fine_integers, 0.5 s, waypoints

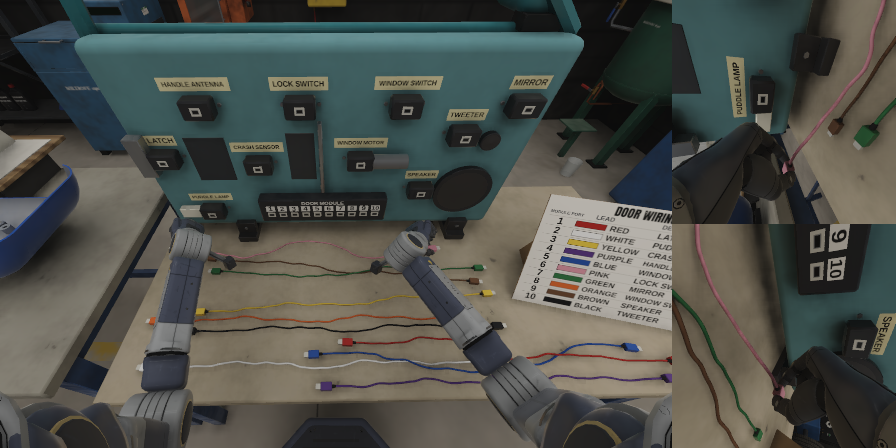R 583 -268 83, 8 -70 -71, 99 11 1, 4, tips 16 34 124, 17 60 125, 7 45 63, -10 43 56, -22 42 51. L 571 433 102, 3 71 -71, -100 4 -1, 4, tips 15 -34 124, 16 -61 125, 7 -45 63, -10 -42 56, -22 -41 51. Base. Head 0 48. Camera 112 0 711, 67 0 -74, 0 -100 0
58253,-26754,8350,16493,18362,-6779,381,1571,3365,12388,1653,6004,12504,658,4488,6313,-1014,4335,5584,-2206,4203,5108,57070,43284,10222,-17244,17839,7083,359,1500,-3419,12403,1573,-6053,12533,665,-4502,6329,-1032,-4190,5631,-2177,-4137,5116,0,0,0,5,8383

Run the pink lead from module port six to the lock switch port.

53194,-16564,13531,11286,21263,-4668,0,1713,4963,11858,1858,4470,11930,655,4444,6315,-1024,4361,5559,-2169,4207,5122,52342,30526,23834,-11844,20968,4936,0,1691,-5009,11855,1907,-4360,11941,660,-4457,6329,-1054,-4211,5612,-2104,-4063,5187,-4,0,1,35,8373
